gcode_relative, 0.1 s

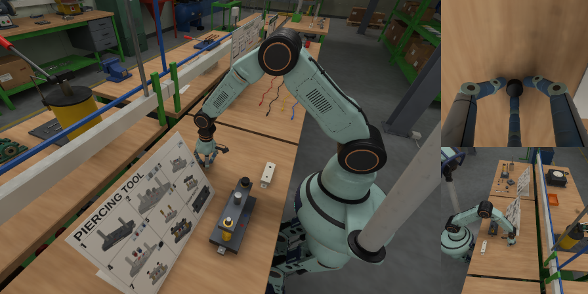R 500 -7 16, 0 0 -100, 53 85 0, 35, tips 0 -25 146, 23 13 147, -22 13 147. Base. Camera 219 599 704, 25 -71 -66, -93 -37 4

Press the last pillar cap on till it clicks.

G91 G1 X0.0 Y0.0 Z0.0 A0.0 B0.0 C0.0 S25.5
M100 (thumb) 0.0 1.3 0.0
M100 (index) -1.0 -0.6 0.0
M100 (middle) 1.3 -0.8 0.0
